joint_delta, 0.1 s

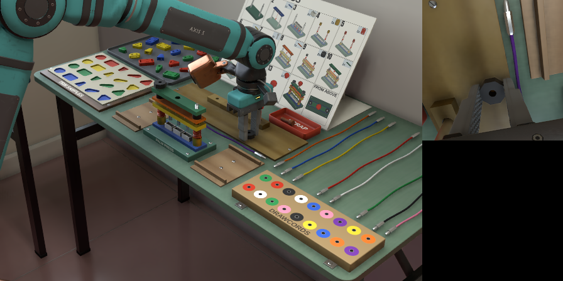R joints 5 20 98 0 62 -97, 814 -65 15, 0 0 -100, -100 -4 0, 28. Base. Camera -113 -1031 811, 55 65 -52, 77 -64 1

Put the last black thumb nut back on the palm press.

R501496494500510499487 B500500500
